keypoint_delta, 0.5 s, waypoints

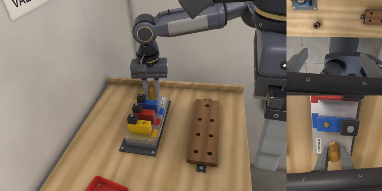R -20 477 650, 0 100 0, -99 0 12, 23. L 125 211 216, 0 100 0, 33 0 94, 110. Base. Camera 540, -6 60 80, 99 10 0

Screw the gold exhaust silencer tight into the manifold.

R500500499464500487535500514 L500500500500500500500500500 B500500500
